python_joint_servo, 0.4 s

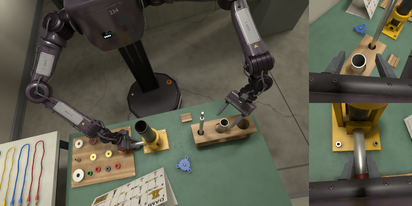R joints 70 38 -119 75 -14 12 -138, 538 -125 736, 22 54 -81, 97 -9 21, 24. L joints 87 62 -109 67 -35 45 -133, 608 344 943, 31 -67 -67, -91 -41 0, 66. Torso joints 763. Base. Camera 816 132 1745, -44 -8 -89, 25 95 -21
right.servo_j([1.220, 0.664, -2.079, 1.305, -0.245, 0.206, -2.402])
right.gripper.move(0.024)
left.servo_j([1.513, 1.075, -1.906, 1.164, -0.619, 0.790, -2.321])
left.gripper.move(0.066)
torso.move(0.763)
base.move(0.000, 0.000, 0.000)

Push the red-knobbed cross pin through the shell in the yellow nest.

right.servo_j([1.218, 0.647, -2.072, 1.306, -0.248, 0.192, -2.392])
right.gripper.move(0.000)
left.servo_j([1.513, 1.075, -1.906, 1.165, -0.619, 0.790, -2.321])
